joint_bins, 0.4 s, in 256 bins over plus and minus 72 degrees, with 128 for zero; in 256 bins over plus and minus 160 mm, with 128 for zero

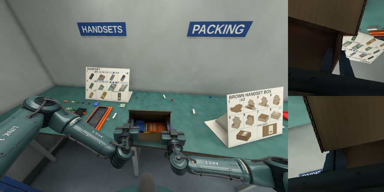R joints 44 40 -92 116 -42 -81 101, 486 -129 106, 99 -1 -10, 2 100 1, 2. L joints 83 25 -125 122 -6 -98 123, 475 91 128, 96 2 -28, -3 100 -3, 16. Torso joints 366. Base. Camera 117 3 552, 82 2 -57, 3 -100 0

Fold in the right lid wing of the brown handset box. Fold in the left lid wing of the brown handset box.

128 128 128 128 128 128 128 0 134 124 150 146 169 122 112 77 128 128 128 128
